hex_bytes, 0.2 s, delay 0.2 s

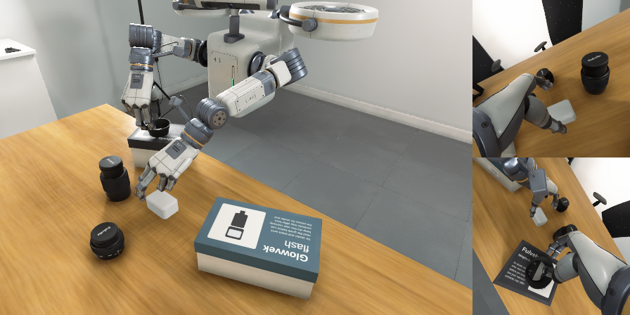R -230 394 749, 8 97 22, -18 23 -96, 26, tips 15 26 124, 24 68 125, 5 67 125, -10 41 59, -22 40 54. L -182 472 559, -30 95 5, 60 14 79, 92, tips 15 7 124, 24 -100 126, 7 -100 125, -10 -40 66, -22 -39 59. Camera 550, 1 57 82, 100 -2 0

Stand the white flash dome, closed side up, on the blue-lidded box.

8507496FA800800800B618008008008008008008008008008017FF80F8017FB80C8008008008008008000B6800800800800800800800800800800800800800800800
